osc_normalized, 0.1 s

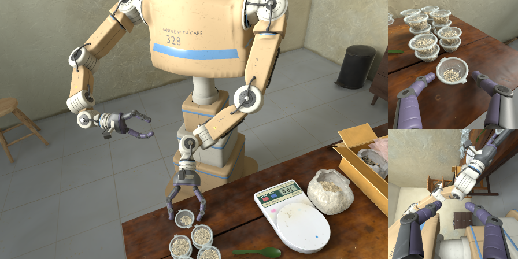R 380 -54 917, -21 98 -8, 2 -7 -100, 46, tips 0 -31 146, 0 31 147. L 559 155 735, 80 27 -53, 31 -95 0, 74, tips 0 46 146, 0 -45 146. Camera 897 426 1458, -66 -38 -65, -42 90 -10

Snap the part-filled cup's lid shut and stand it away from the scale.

[0.000, 0.000, 0.000, 0.000, 0.000, 0.000, 0.27, 0.000, 0.000, 0.000, 0.000, 0.000, 0.000, -0.056, -0.022, 0.040, 0.000, 0.000, 0.000, -0.18, 0.000, 0.000, 0.000, 0.000, 0.000, 0.000]
